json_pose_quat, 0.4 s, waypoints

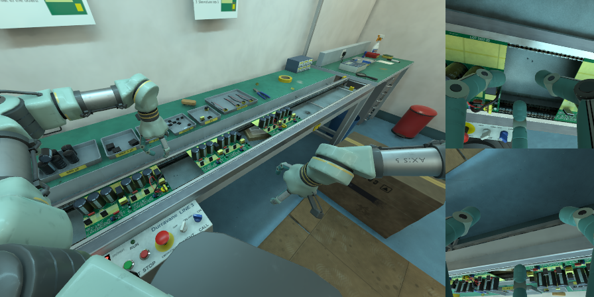R 473 -23 127, 32 22 -92, -13 97 19, 100, tips 0 -58 147, 50 29 147, -50 29 147. L 438 447 156, 0 0 -100, 98 18 0, 40, tips 0 29 147, 24 -14 147, -24 -14 147. Base. Head 22 42. Camera 85 55 600, 69 27 -67, 38 -93 2
{"right": {"position": [0.473, -0.023, 0.127], "rotation": [0.167, -0.047, 0.979, 0.103], "gripper": 0.100, "thumb": [0.000, -0.058, 0.147], "index": [0.050, 0.029, 0.147], "middle": [-0.050, 0.029, 0.147]}, "left": {"position": [0.438, 0.447, 0.156], "rotation": [0.001, -0.640, -0.768, 0.000], "gripper": 0.040, "thumb": [0.000, 0.029, 0.147], "index": [0.024, -0.014, 0.147], "middle": [-0.024, -0.014, 0.147]}, "base": [0.000, 0.000, 0.000], "head": [0.385, 0.734]}

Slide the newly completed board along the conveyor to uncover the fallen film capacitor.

{"right": {"gripper": 0.101, "index": [0.051, 0.028, 0.147]}, "left": {"position": [0.437, 0.437, 0.130], "rotation": [0.000, -0.649, -0.761, 0.001], "gripper": 0.026, "thumb": [0.000, 0.021, 0.147], "index": [0.018, -0.011, 0.147], "middle": [-0.017, -0.010, 0.147]}, "head": [0.384, 0.734]}
